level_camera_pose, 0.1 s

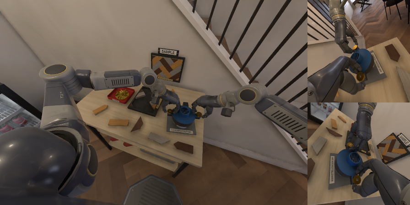R 243 443 330, 0 100 0, -71 0 70, 31, tips 15 23 125, 24 70 126, 6 70 125, -10 41 63, -22 39 57. L 88 444 351, 0 100 0, -100 0 -3, 31, tips 16 -24 124, 24 -70 126, 6 -70 125, -10 -40 65, -22 -39 59. Base. Head 20 47. Camera 556, 0 73 68, 100 0 0
R561611332500600500429500570031t500500500i500500500m500500500r500500500l500500500 L522611338500600500400500497031t500500500i500500500m500500500r500500500l500500500 B500500500 E500500

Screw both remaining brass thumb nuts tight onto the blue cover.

R561611332500600500411500545032t499500500r500500501l500500501 L522611338500600499405500468031t499500500i501500500r500500501 E499500
